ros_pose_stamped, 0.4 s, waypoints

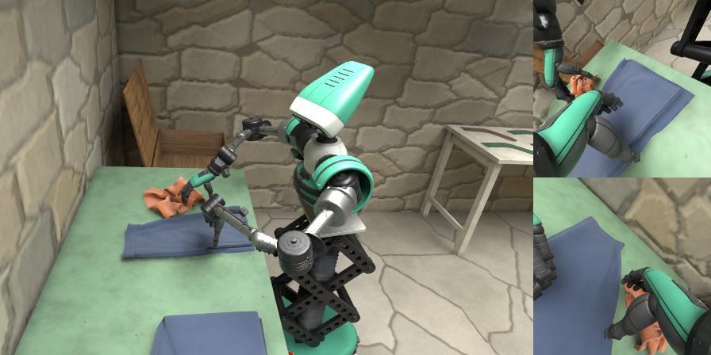R 481 -126 896, 0 0 -100, 100 6 0, 88, tips 15 -5 125, 21 98 125, 4 98 125, -12 99 122, -28 99 105. L 420 55 868, 1 -3 -100, 17 99 -3, 89, tips 15 5 124, 21 -99 125, 4 -99 125, -13 -99 122, -27 -99 105. Base. Camera 554 1232 1750, -21 -86 -47, -98 18 11
right_pose: {position: {x: 0.4805, y: -0.1259, z: 0.8962}, orientation: {x: -0.684, y: -0.729, z: 0.001, w: 0.002}}
right_gripper: {position: 0.0880}
right_thumb: {thumb_x: 0.0152, thumb_y: -0.0048, thumb_z: 0.1246}
right_index: {index_x: 0.0214, index_y: 0.0982, index_z: 0.1255}
right_middle: {middle_x: 0.0040, middle_y: 0.0983, middle_z: 0.1253}
right_ring: {ring_x: -0.0124, ring_y: 0.0987, ring_z: 0.1216}
right_little: {little_x: -0.0276, little_y: 0.0993, little_z: 0.1050}
left_pose: {position: {x: 0.4200, y: 0.0549, z: 0.8683}, orientation: {x: 0.084, y: 0.996, z: -0.016, w: 0.004}}
left_gripper: {position: 0.0887}
left_thumb: {thumb_x: 0.0150, thumb_y: 0.0051, thumb_z: 0.1243}
left_index: {index_x: 0.0213, index_y: -0.0986, index_z: 0.1253}
left_middle: {middle_x: 0.0038, middle_y: -0.0985, middle_z: 0.1253}
left_ring: {ring_x: -0.0126, ring_y: -0.0987, ring_z: 0.1217}
left_little: {little_x: -0.0275, little_y: -0.0988, little_z: 0.1053}
base: {forward: 0.0000, left: 0.0000, turn_left: 0.000}

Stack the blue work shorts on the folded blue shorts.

right_pose: {position: {x: 0.4805, y: -0.1258, z: 0.8961}, orientation: {x: -0.684, y: -0.729, z: 0.001, w: 0.002}}
right_gripper: {position: 0.0879}
right_thumb: {thumb_x: 0.0153, thumb_y: -0.0047, thumb_z: 0.1246}
right_middle: {middle_x: 0.0041, middle_y: 0.0985, middle_z: 0.1253}
right_ring: {ring_x: -0.0124, ring_y: 0.0989, ring_z: 0.1216}
right_little: {little_x: -0.0275, little_y: 0.0996, little_z: 0.1054}
left_pose: {position: {x: 0.4426, y: 0.0547, z: 0.8775}, orientation: {x: 0.300, y: 0.954, z: -0.004, w: -0.001}}
left_thumb: {thumb_x: 0.0151, thumb_y: 0.0050, thumb_z: 0.1244}
left_index: {index_x: 0.0213, index_y: -0.0982, index_z: 0.1252}
left_middle: {middle_x: 0.0038, middle_y: -0.0983, middle_z: 0.1251}
left_ring: {ring_x: -0.0125, ring_y: -0.0989, ring_z: 0.1217}
left_little: {little_x: -0.0274, little_y: -0.0988, little_z: 0.1054}
base: {forward: 0.0000, left: 0.0001, turn_left: 0.000}
